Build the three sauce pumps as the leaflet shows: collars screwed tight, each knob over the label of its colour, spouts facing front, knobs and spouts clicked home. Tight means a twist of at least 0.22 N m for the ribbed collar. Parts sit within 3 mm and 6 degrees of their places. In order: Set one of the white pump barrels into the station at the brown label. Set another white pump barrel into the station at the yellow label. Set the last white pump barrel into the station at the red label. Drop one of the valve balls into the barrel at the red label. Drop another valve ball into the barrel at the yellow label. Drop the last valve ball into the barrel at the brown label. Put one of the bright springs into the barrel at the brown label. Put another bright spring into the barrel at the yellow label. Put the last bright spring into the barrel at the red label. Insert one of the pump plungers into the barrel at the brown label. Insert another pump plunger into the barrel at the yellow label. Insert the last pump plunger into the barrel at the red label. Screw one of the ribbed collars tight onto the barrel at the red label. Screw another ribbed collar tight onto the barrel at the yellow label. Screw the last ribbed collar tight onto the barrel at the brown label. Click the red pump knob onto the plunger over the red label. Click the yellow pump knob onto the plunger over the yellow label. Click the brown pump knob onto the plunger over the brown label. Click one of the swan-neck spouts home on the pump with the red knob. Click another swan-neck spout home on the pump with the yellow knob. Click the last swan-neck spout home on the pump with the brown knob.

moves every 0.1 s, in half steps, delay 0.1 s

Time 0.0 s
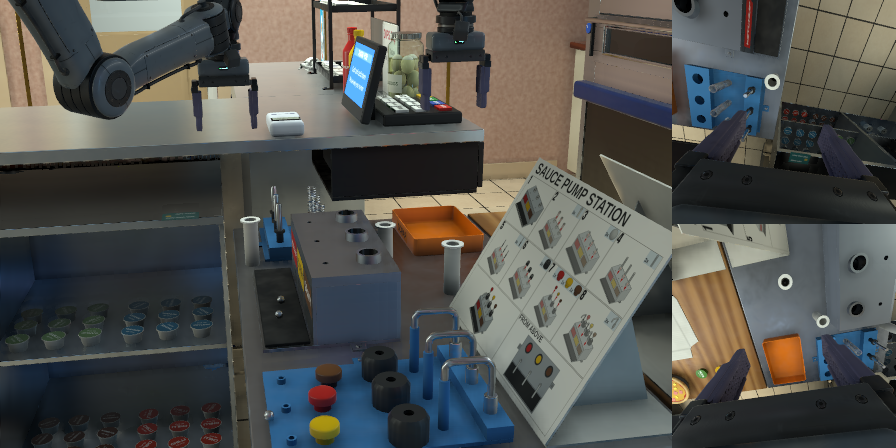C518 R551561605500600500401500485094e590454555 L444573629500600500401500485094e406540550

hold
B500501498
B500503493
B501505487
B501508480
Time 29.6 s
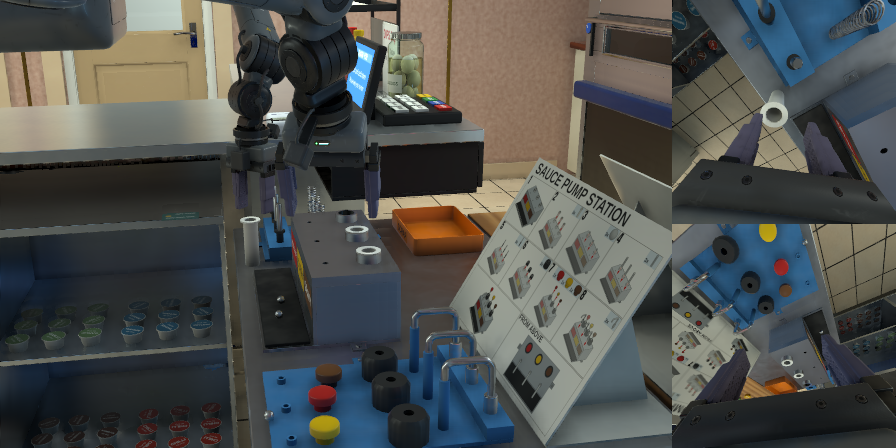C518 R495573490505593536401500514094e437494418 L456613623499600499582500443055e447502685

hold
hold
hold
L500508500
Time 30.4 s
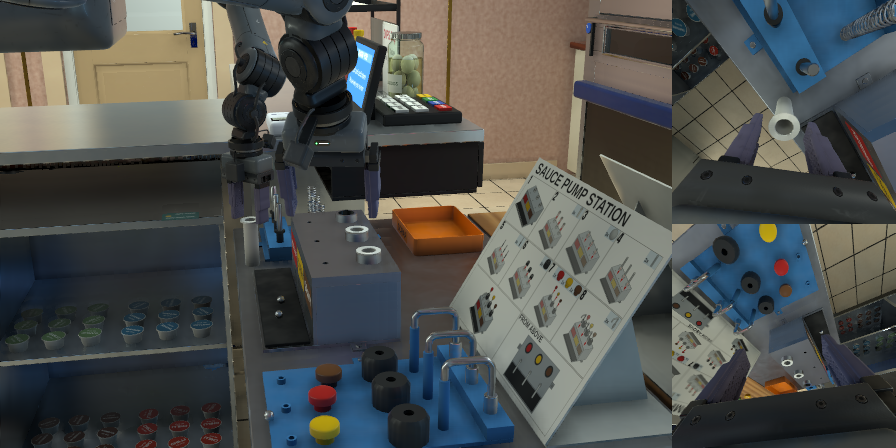C518 R496573490506593536401500515094e437494418 L454619625500600501581500441055e445506686

L500502500
L500500500500500500480
hold
L500500500
hold
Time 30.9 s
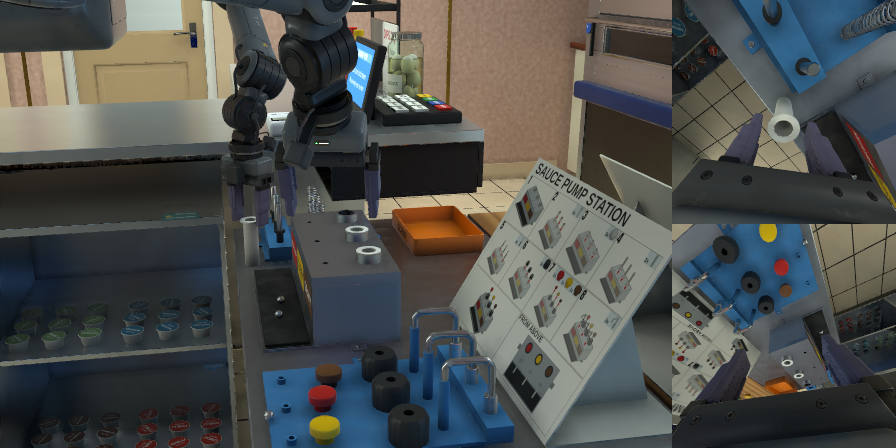C518 R496573490506593536401500514094e437494418 L454619625500600500581500441055e446507685

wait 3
L500500500500500500495
hold
hold
L502484499
L505462497
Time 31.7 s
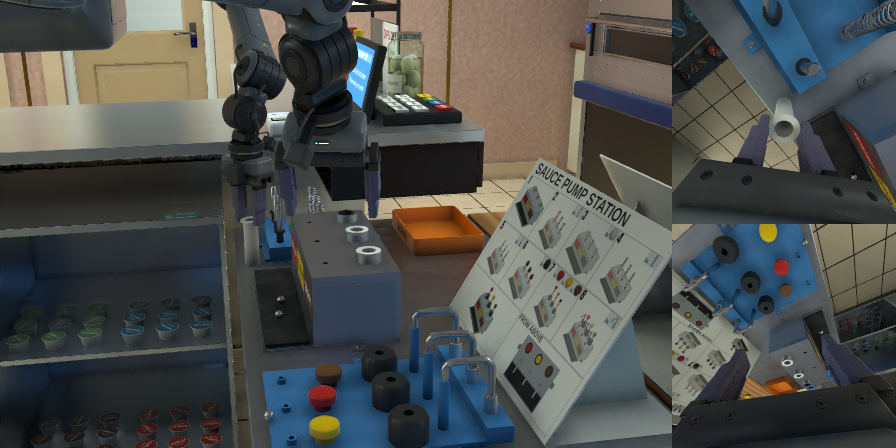C518 R496573490506593536401500514094e437494418 L454619625500600500581500441038e445507685

L519440493
L532426484e523452494
L544416479
L548414479
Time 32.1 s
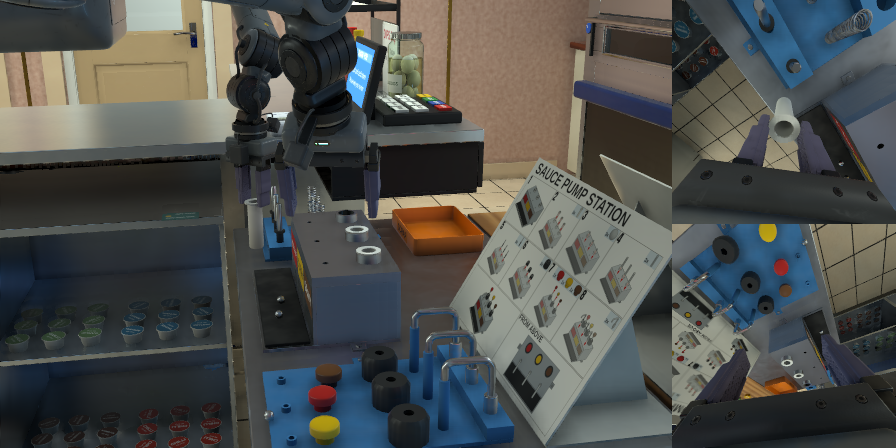C518 R495573490506593536401500514094e437494418 L458607623500600500581500441038e447500686

L553418476
L561426470
L573442465
L582456462e542468458
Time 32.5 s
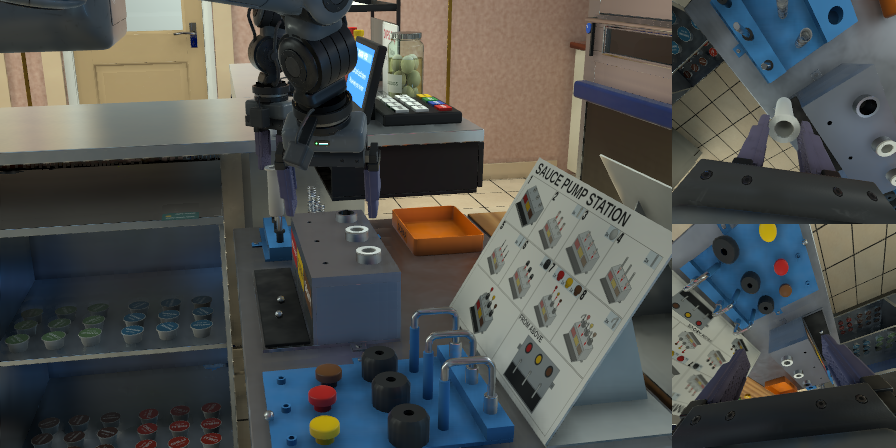C518 R496573490506593536401500515094e437494418 L469589618500600500581500441038e453489681

L588472457e544476450
L592484456e544488442
L588490457e540496441
L580492461e535494444
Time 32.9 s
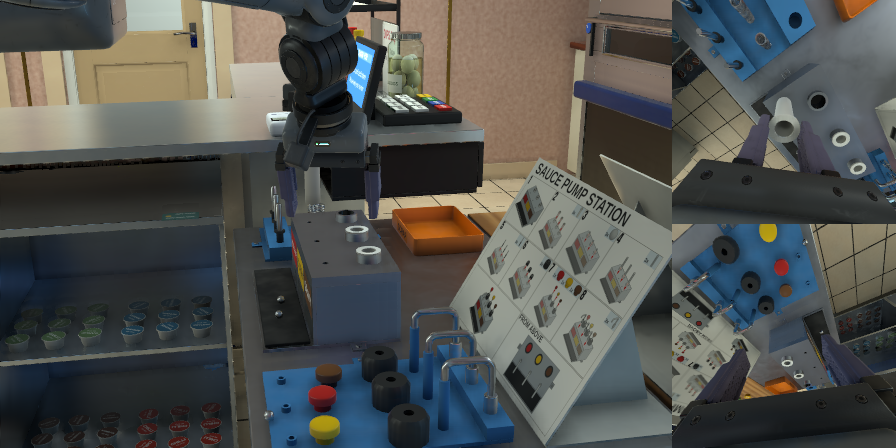C518 R496574490505593536401500514094e437494418 L488583608500600500581501441038e463484670

L558504473
L534516485
L512516495
hold
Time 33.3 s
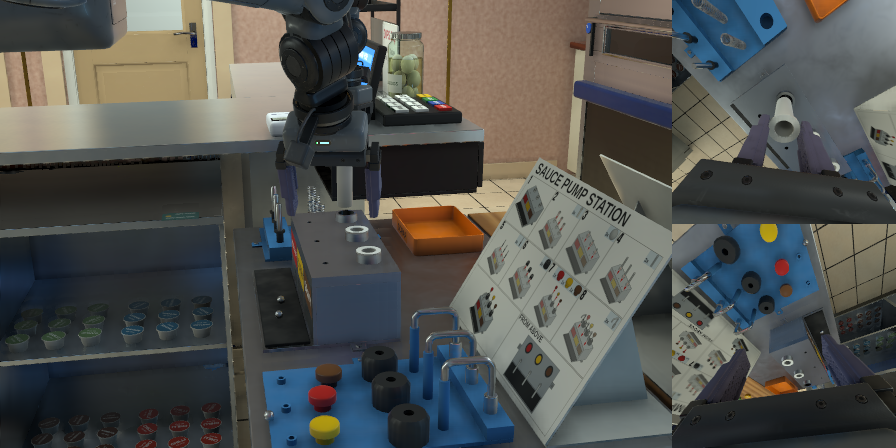C518 R496573490506593536401500515094e437494418 L501583602500600501581501441038e469485660

hold
hold
L498510499
L498520501
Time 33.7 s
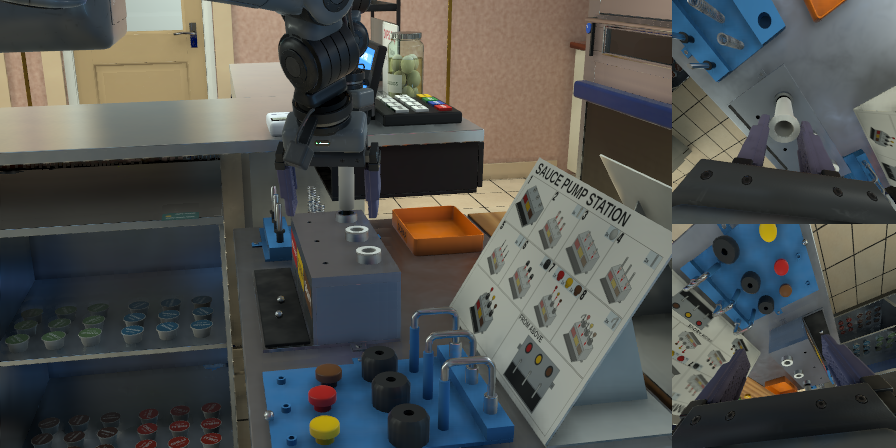C518 R496573490506593536401500514094e437494418 L502584602500600500581500441038e469485660

L498526499
L500530500
L500548500
L500566500
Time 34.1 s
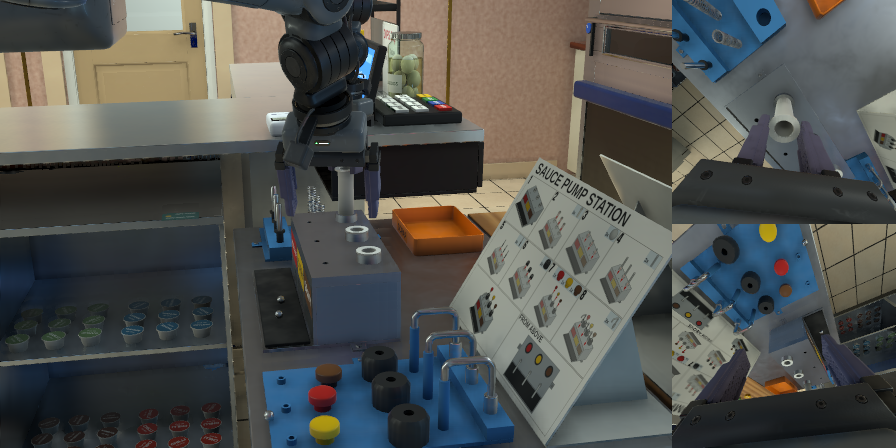C518 R496573490506593536401500515094e437494418 L502589602500600500581500441038e469488659

L498572499
L500566500
L499550502501500498500
L500532500e503512490
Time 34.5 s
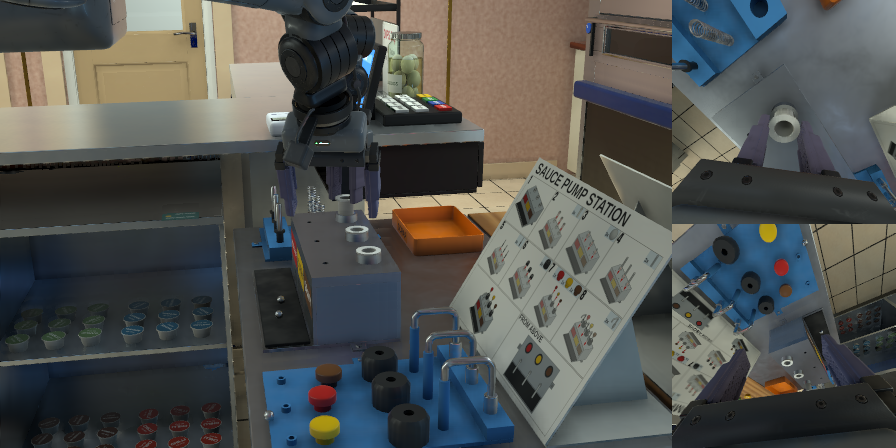C518 R496573490506593536401500515094e437494418 L502604602500600501581500441038e470497657

L500516500
hold
hold
hold
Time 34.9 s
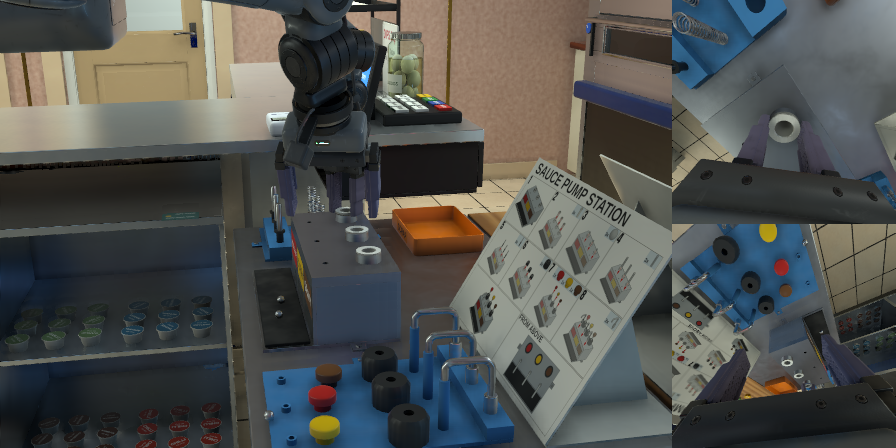C518 R496573490506593536401500514094e437494418 L501608602501600501581500441038e470499655

L500500500500500500517
hold
hold
hold
hold
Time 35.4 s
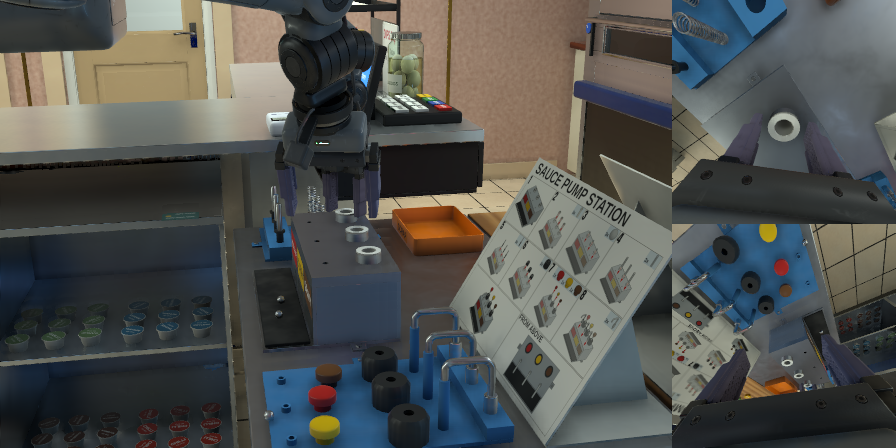C518 R496573490506593536401500515094e437494418 L501608602501600501581500441055e470499655

hold
R494508515498490501460 L499480504
R486516533493476502460 L496462513
R480528561487460500460 L489452543
R473536578484448497500e577578550 L479452571
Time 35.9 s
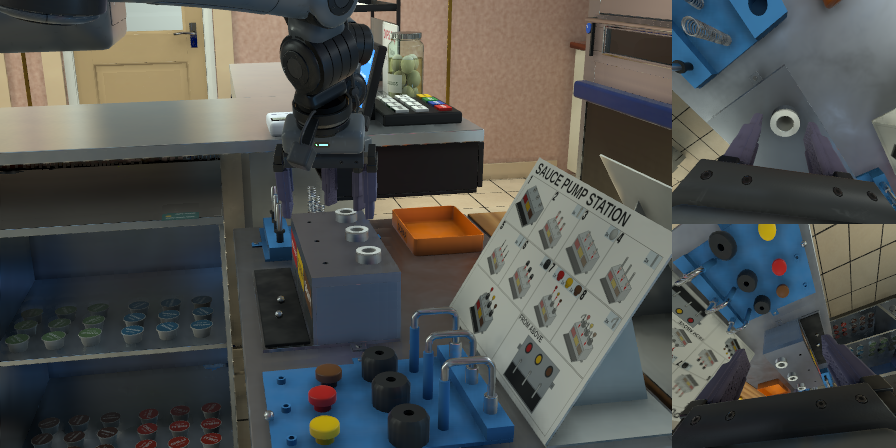C518 R494575493502594534400500506094e440499420 L501604603501600501580500441055e469497658

R468542587484442497460e592560564 L473454590
R470542589483438495464e603538576 L472460596
R472542590481438492500e607518584 L469462597499500502500
R472542588484438491500e604502593 L469462597
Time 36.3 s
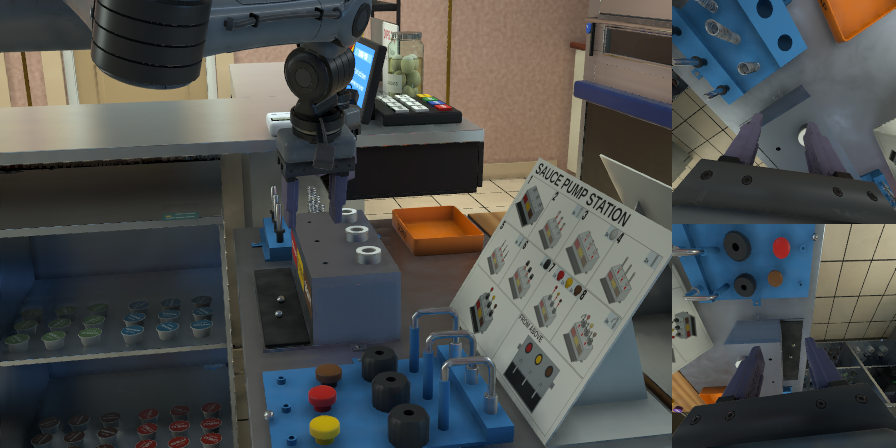C518 R488584511492597521407500464050e459512433 L496594621501600501581500441055e460489674

R471542585484438489500e597500604 L469462597
R471542585485438487500e589498614 L469462597
R472542590487438486500e582490624 L469462599
R475542593489438486500e573480634 L471462598
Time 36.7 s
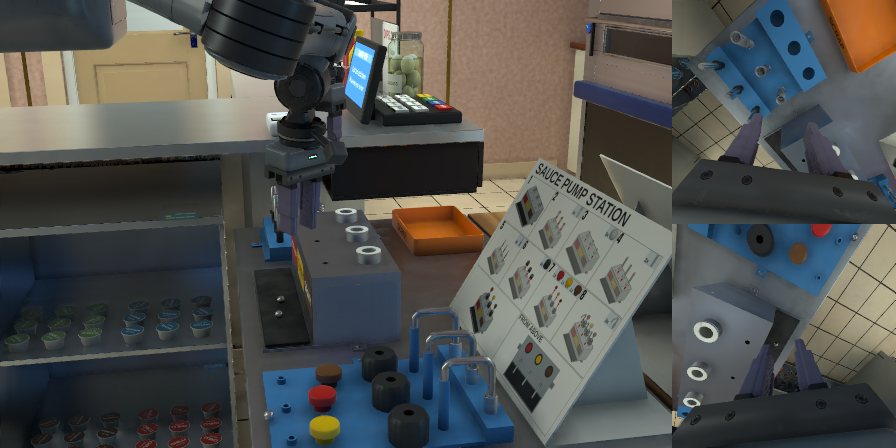C518 R482593530494600505434500425030e481513456 L489586643500600500581500441055e444483690

R476542589492438485500e561470641 L472462596
R477540585495438482500e540482635 L474464588
R481540572497440482500e516508609 L478474569499500502500
R484544560498444485500e501524582 L484482547
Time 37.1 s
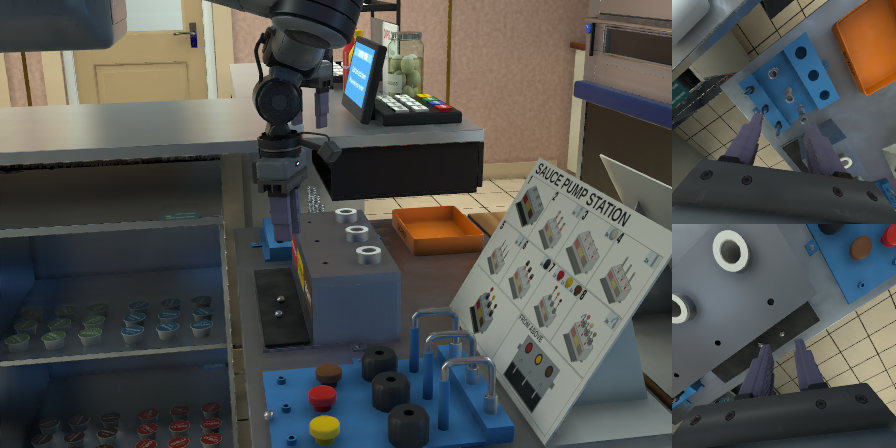C518 R477602550506600499476500403030e494508486 L483577664500600500580500441055e426480700

R487560552499462489500e493536567 L491492522
R485574552502480494500 L498498506500500500500
R486586542501486496500 L500500500
R492588529501488496500
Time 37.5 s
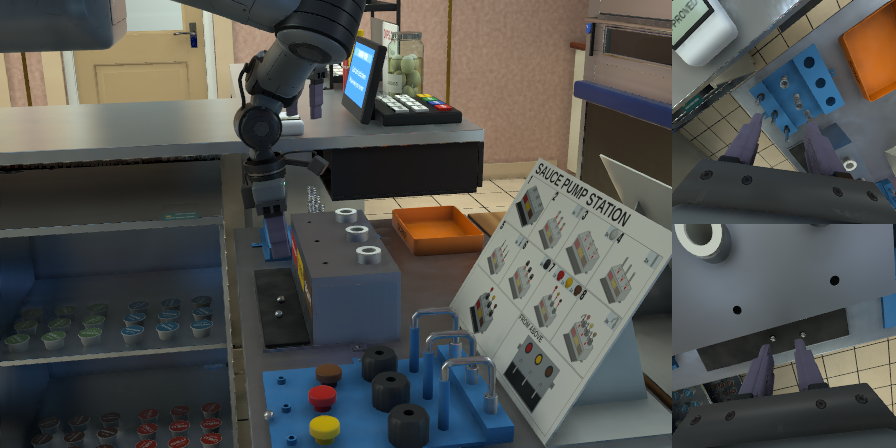C518 R473615563514599501506500400030e492516502 L481575670500600500580500441055e420480702

R495570517501490496500
R497548510503494497500
R499524504502498499500
hold
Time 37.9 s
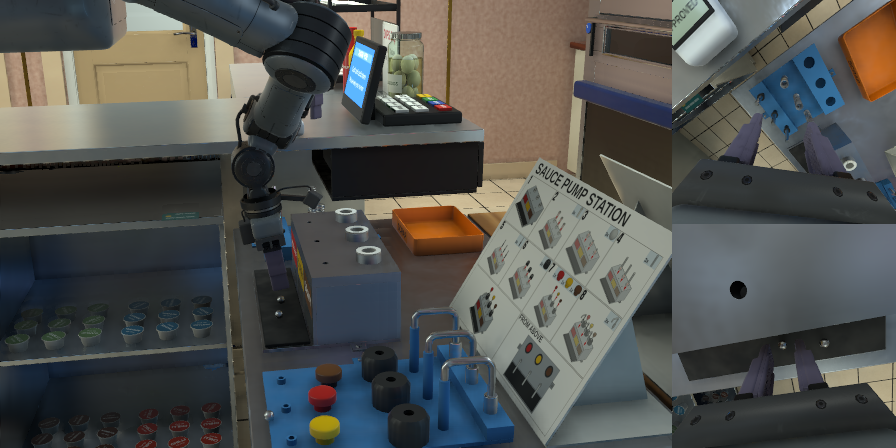C518 R472631567517599502514500401030e488525507 L481575670500600500580500441055e420480702

hold
R503514503
R505526504
R503528503
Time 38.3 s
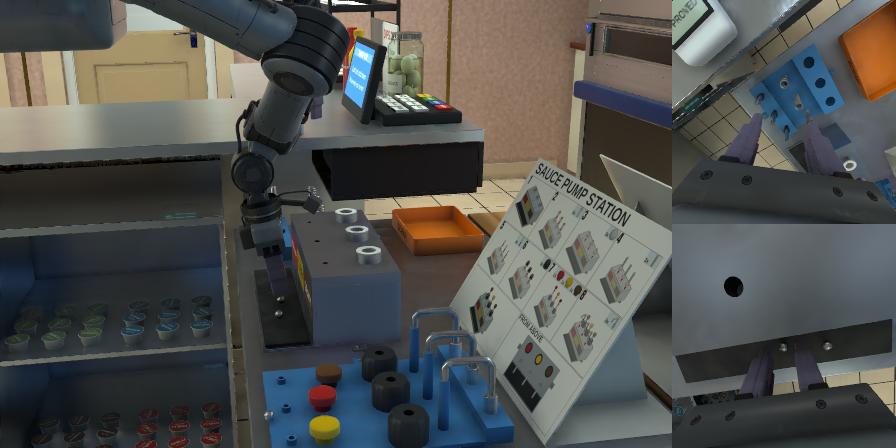C518 R472633568517598503515500401030e488526508 L481575670500600500580500441055e420480702

R502522501
R502512501
R502504501
hold
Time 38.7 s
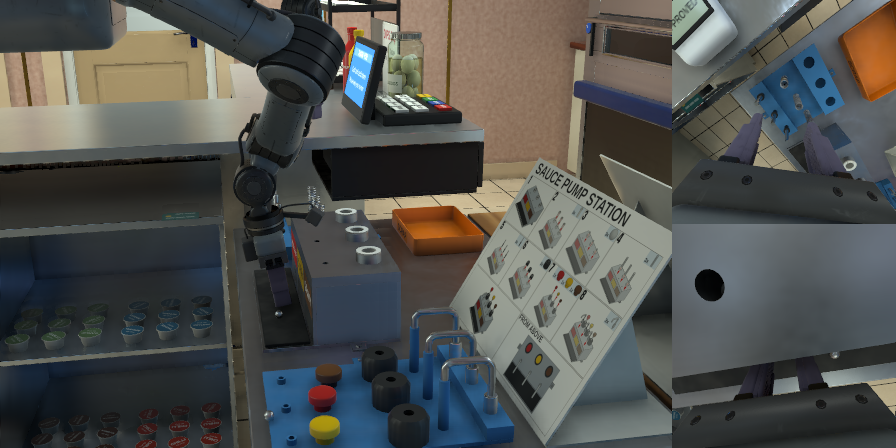C518 R473638568517598503514500401030e486528508 L481575670500600500580500441055e420480702

R501500498500500500481
hold
R500500500
hold
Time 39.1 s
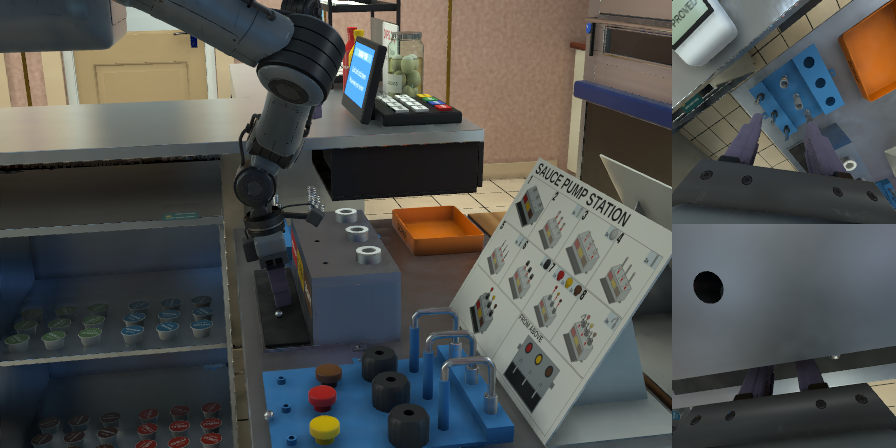C518 R473638568517598503515500401030e486528508 L481575670500600500580500441055e420480702

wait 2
R500500500500500500497
hold
R500500500500500500497
R500500500500500500497
R500500500500500500497
R500496500500500500497
R500480500500500500497
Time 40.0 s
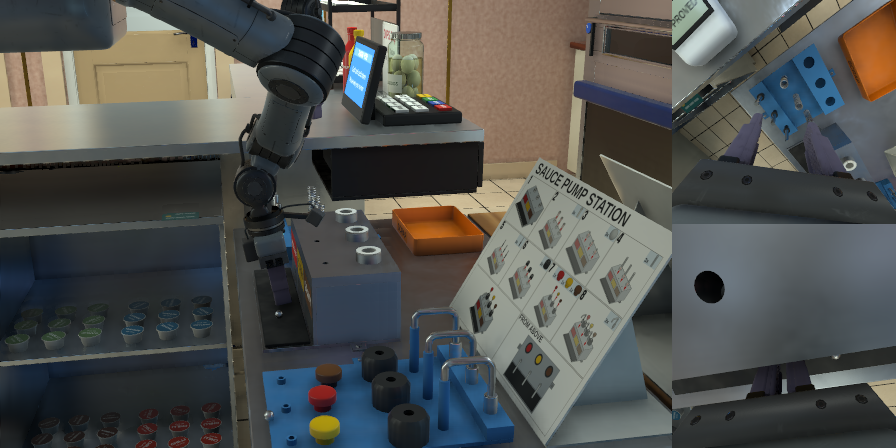C518 R473638568517598503515500401013e486528508 L481575670500600500580500441055e420480702

R500460500500500500497
R501432502e519462499
R505412506500498500500e523450500
R511402512e522446504
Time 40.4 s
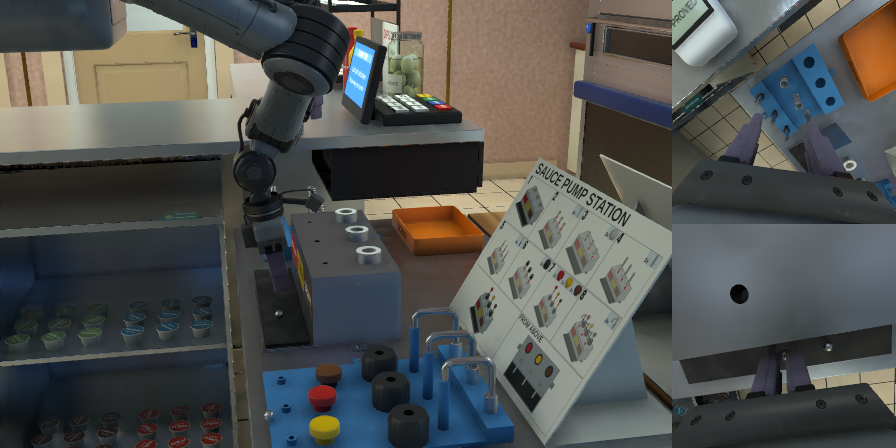C518 R473629568517598503515500401013e489523507 L481575670500600500580500441055e420480702

R517404520498496501500
R528424533498488499500
R540450547500478500500
R553470561499468502500
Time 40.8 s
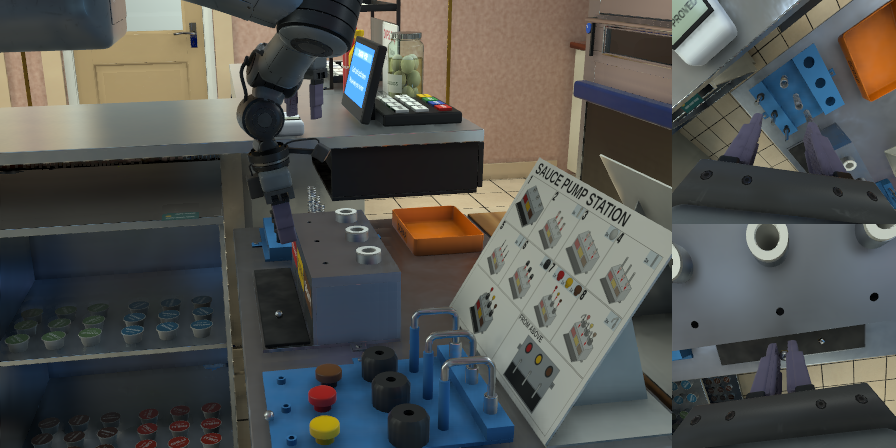C518 R477609573517598503519500402013e493512509 L481575670500600500580500441055e420479702

R563478575500464500500
R569482583500464500500
R568486580500464500500
R562488572500466500500
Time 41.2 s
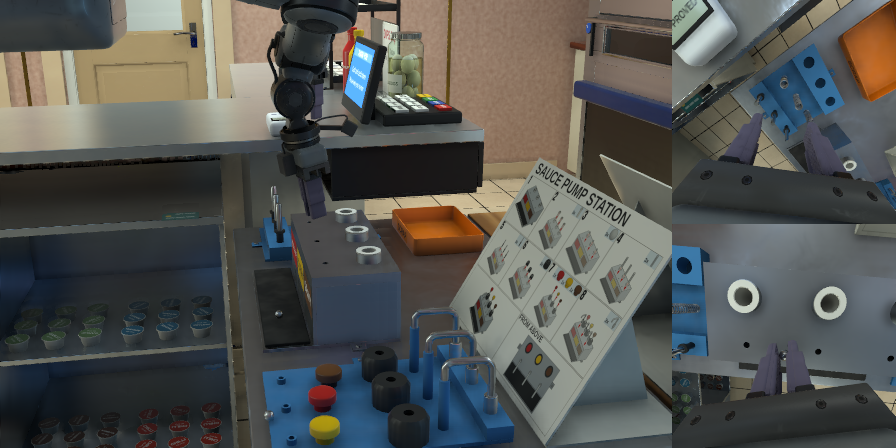C518 R490604588515599507544500410013e493506518 L481575670500600500580500441055e420479702

R551494559502470499500
R534510539502480499500
R519524520
R508520509500500500500
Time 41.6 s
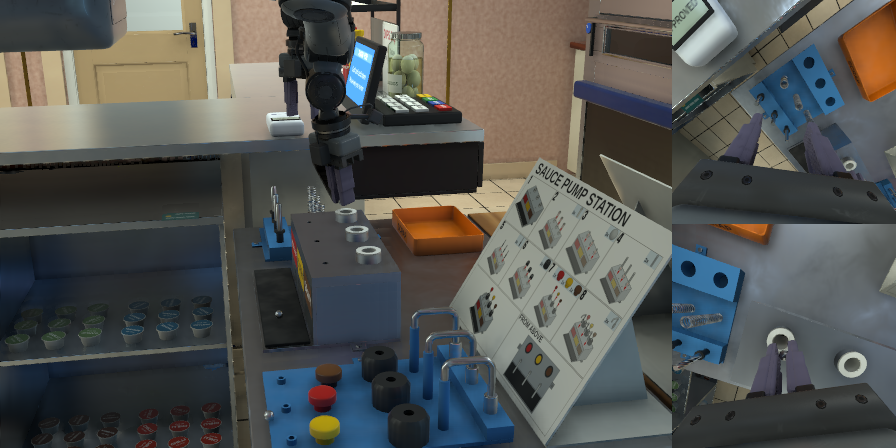C518 R501603601513599511562500421013e491504527 L481575670500600500580500441055e420479702

hold
hold
R500500500
hold
R501502502
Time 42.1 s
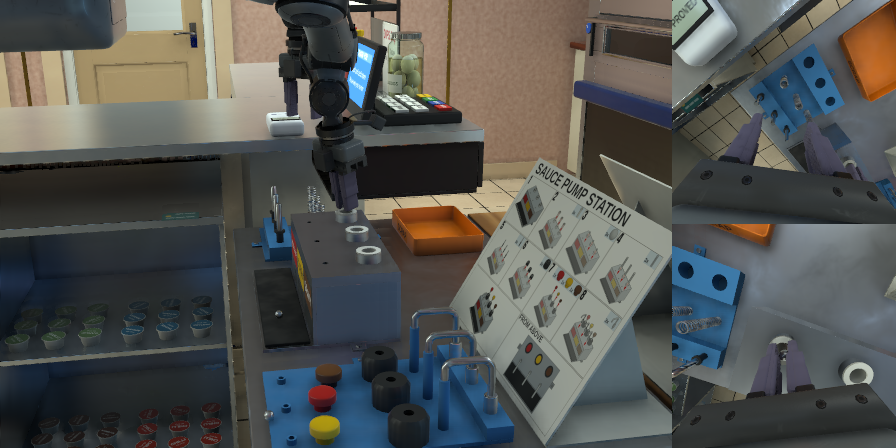C518 R502606602513599511562500422013e490505529 L481575670500600500580500441055e420479702

R501504504500500500516
R501502504
hold
hold
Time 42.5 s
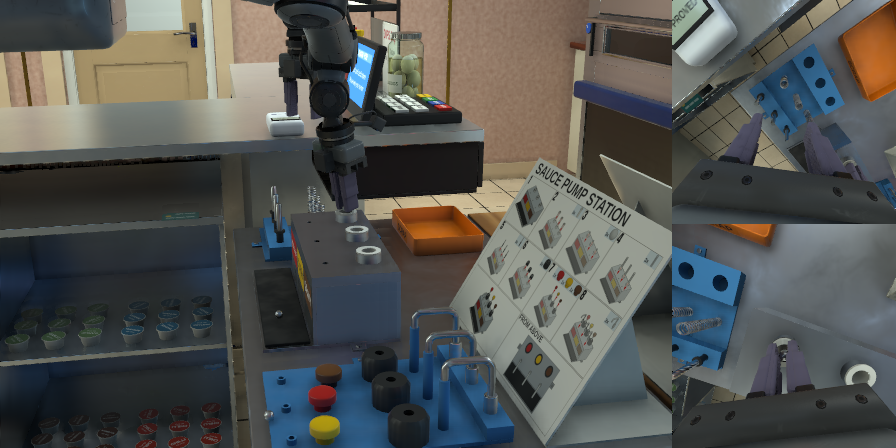C518 R502607603513599511562500422013e490506529 L481575670500600500580500441055e420479702

hold
hold
hold
hold
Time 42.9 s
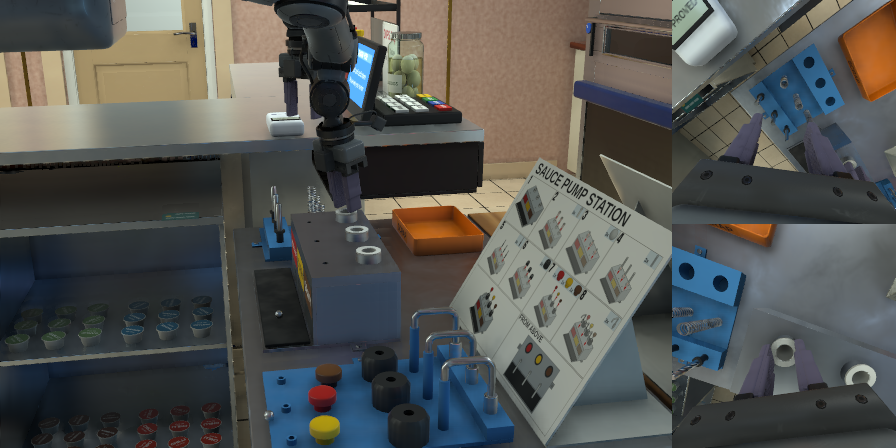C518 R502606603513599511562500422029e490506530 L481575670500600500580500441055e420479702

hold
hold
hold
hold
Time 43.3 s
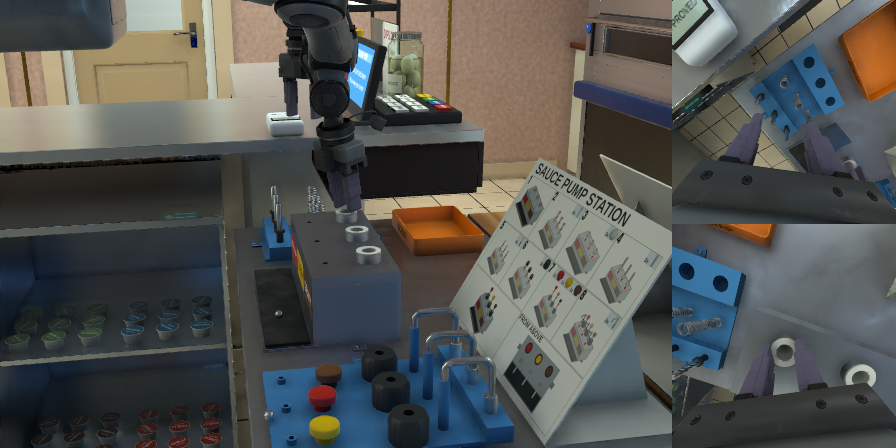C518 R502606603513599511562500422029e490506529 L481575670500600500580500441055e420479702

R494486492
R487474480
R473484450
R454502424e522490433
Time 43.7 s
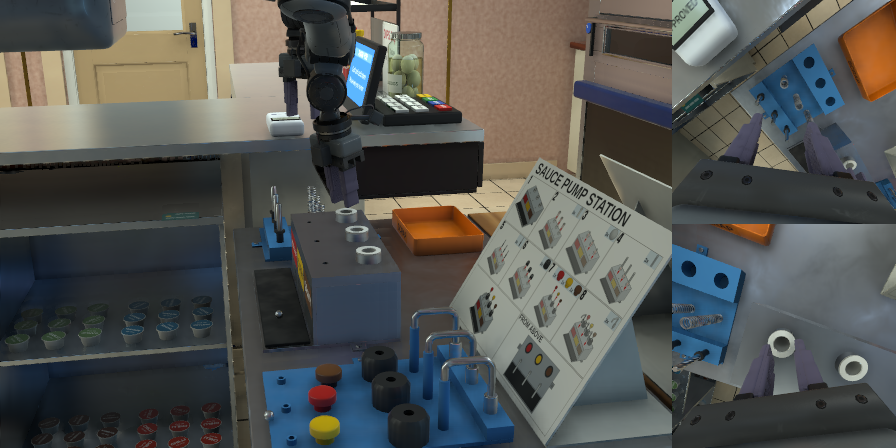C518 R500603600514598511562500422029e491504527 L481575670500600500580500441055e420479702

R443510410e519498422
R444510408e512506422
R444512408e508508423
R444512406e505504426
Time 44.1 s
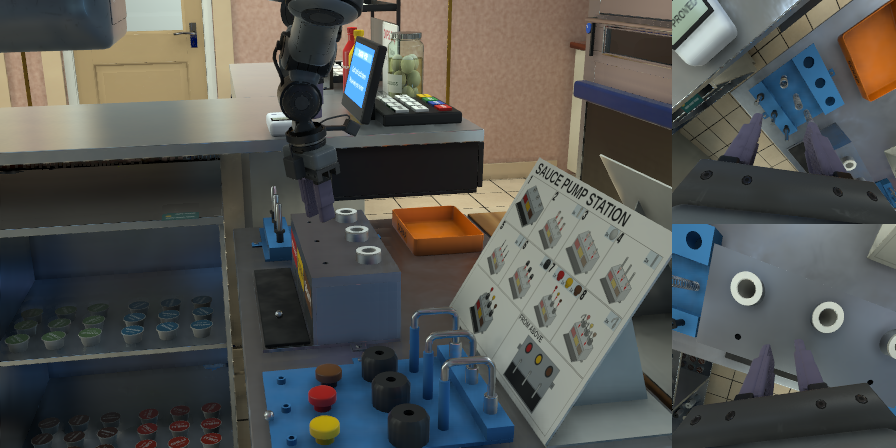C518 R488605580514598511562500421029e495504511 L481575670500600500580500441055e420479702

R442512406 L500500500
R446518409
R452542421
R462568439
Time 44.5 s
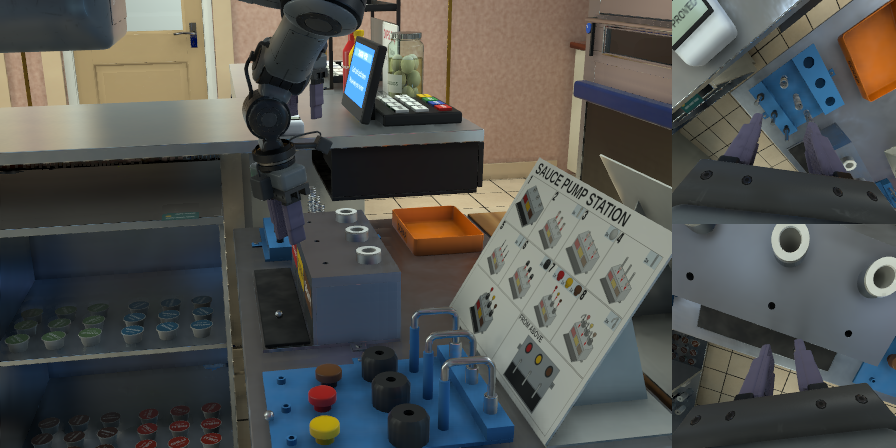C518 R476608560514598511562500422029e495505494 L481575670500600500580500441055e420480702

R473586463
R489592482
R498576493
R499552498e491524508
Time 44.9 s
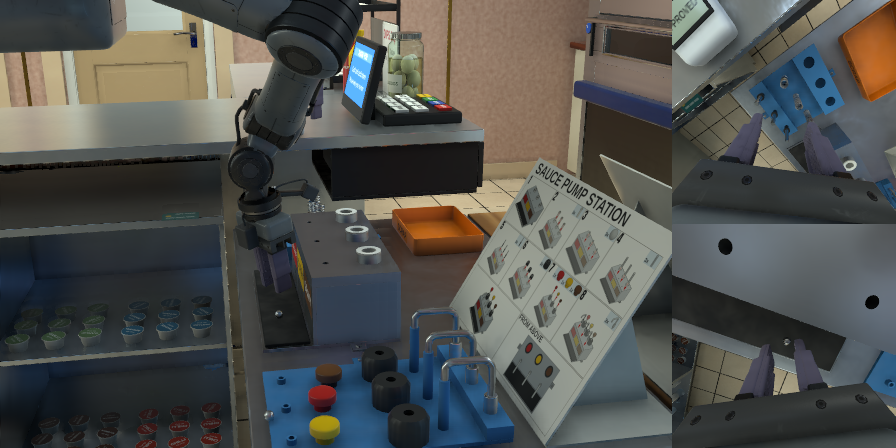C518 R472627553513599510562500421029e491516488 L481575670500600500580500441055e420480702

R500526500
hold
R500500500
hold
R500502500
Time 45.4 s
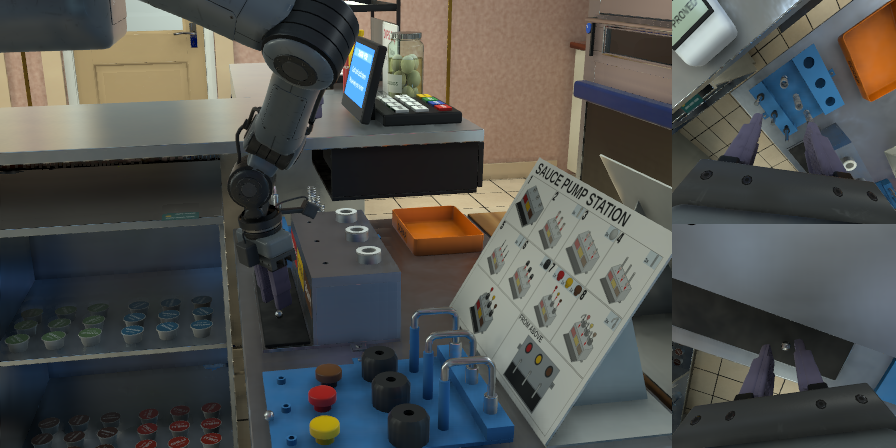C518 R472632553513599511562500422029e490520489 L481575670500600500580500441055e420479701

R501512498
R501524498
R501528498
R501526502e489522495
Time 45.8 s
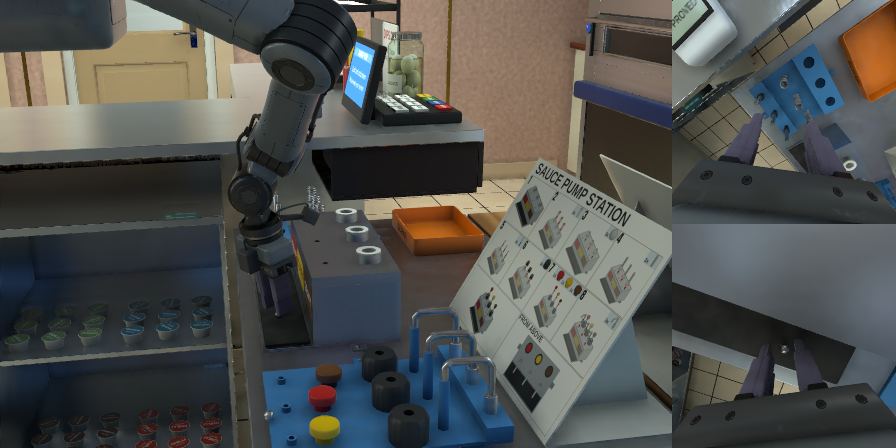C518 R472636552513599511562500422029e490521489 L481575670500600500580500441055e420479701

R504514501
hold
hold
R500500500501500498481
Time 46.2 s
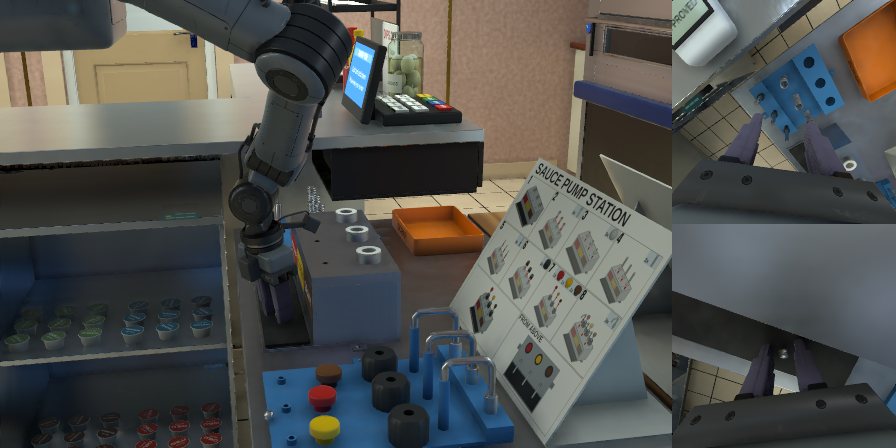C518 R472638553513599511562500422029e488524489 L481575670500600500580500441055e420479701

hold
hold
hold
hold
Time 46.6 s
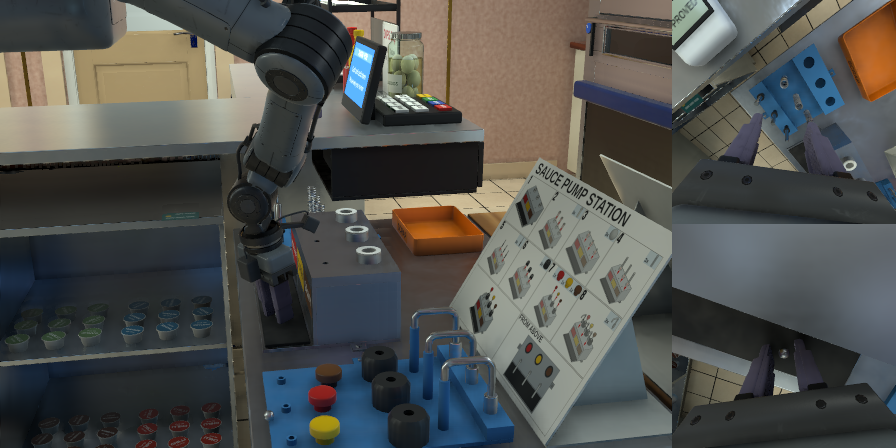C518 R472638553514598511562500422027e488524489 L481575670500600500580500441055e420479701

hold
hold
hold
R498484499
R497466497
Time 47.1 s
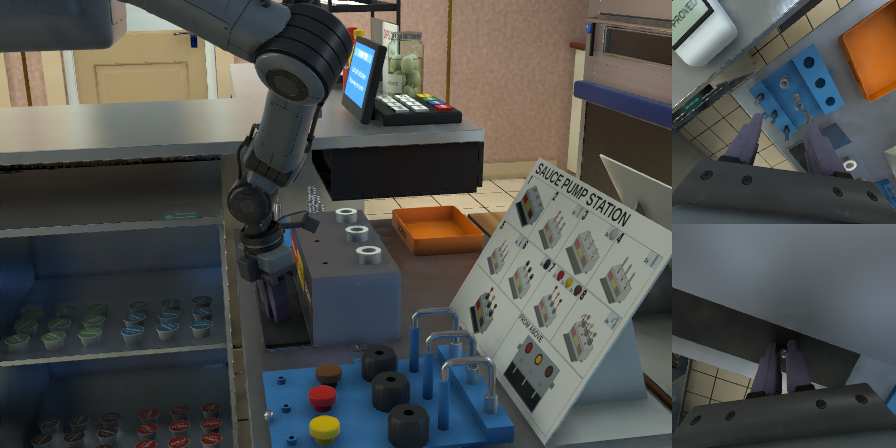C518 R472638552514598511562500422013e488524489 L481575670500600500580500441055e420479701

R499448498
R500436500
R507422506
R516412511
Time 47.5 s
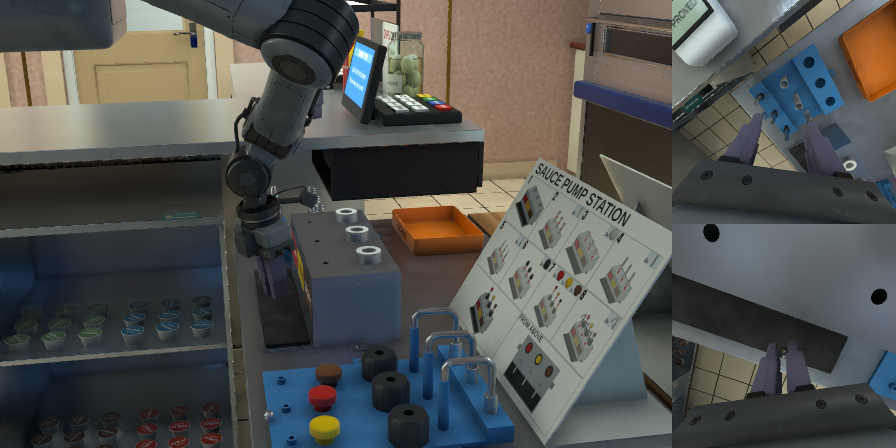C518 R472625552514598511562500422013e490519486 L481575670500600500580500441055e420479702

R534414520499500502500
R547426531e519444520
R562448543
R574466553
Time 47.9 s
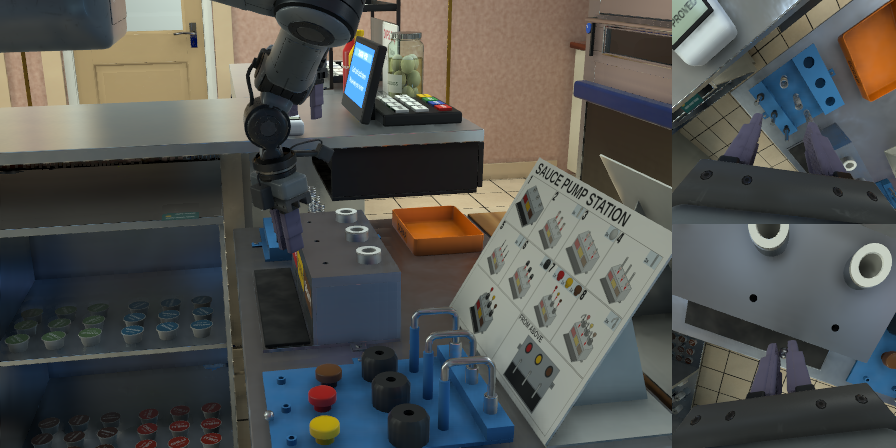C518 R480608558514598511562500422013e494508487 L481575670500600500580500441055e420480702

R578478554
R580484555
R577488552
R569494548
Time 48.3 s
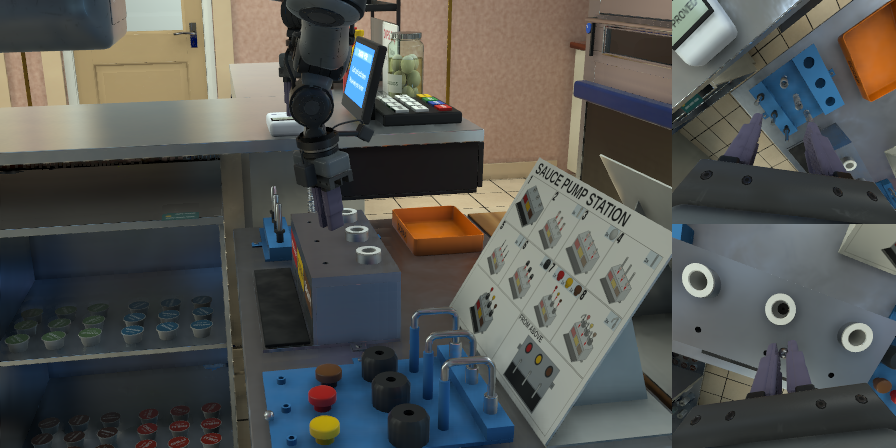C518 R497604570513599511562500422013e496503495 L481575670500600500580500441055e420480702

R545510532
R522522517
R507518504
hold
